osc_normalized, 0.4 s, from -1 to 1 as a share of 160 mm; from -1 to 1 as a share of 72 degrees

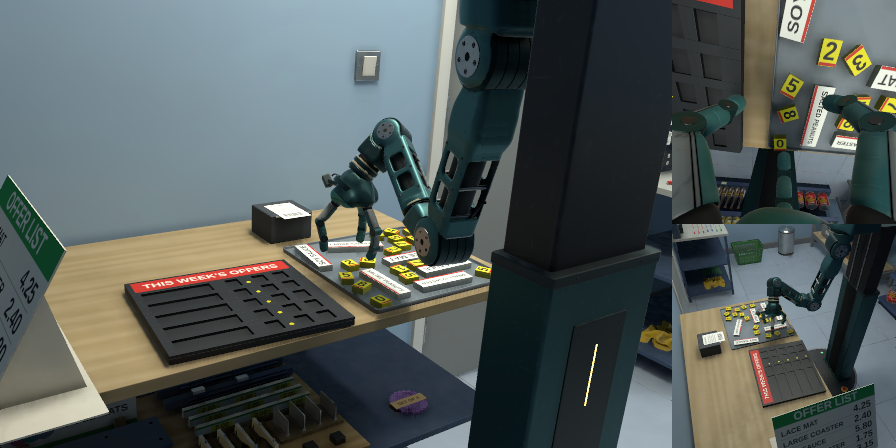R 418 13 882, 0 0 -100, -38 -92 0, 100, tips 0 -58 152, 51 29 152, -50 29 153. Base. Camera -673 781 1377, 79 -52 -32, -54 -84 5

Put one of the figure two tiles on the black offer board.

[0.160, -0.101, -0.080, 0.000, 0.000, -0.026, -0.01, 0.000, 0.078, -0.004, -0.072, -0.041, -0.001, 0.068, -0.040, 0.000, 0.000, 0.000, 0.000]
